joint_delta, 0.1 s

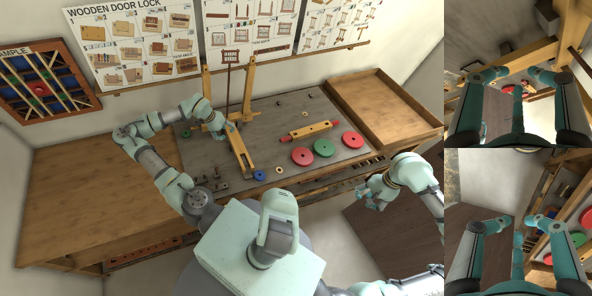R joints 97 45 -80 106 144 -128 64, 475 -230 987, 1 0 -100, 72 70 0, 28, tips 0 -22 147, 19 11 146, -19 11 146. L joints 86 88 -76 120 -108 81 70, 435 392 960, 42 -28 -86, 51 86 -3, 37, tips 0 28 146, 22 -13 147, -23 -13 147. Torso joints 296. Base. Camera -107 29 1780, 46 32 -83, 59 -80 2

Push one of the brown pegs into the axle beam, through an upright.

R501499499498501499500501t500500500i500501500m500500500 L471630452444678307393494t500498500i500500499m501500500 T499 B500500500
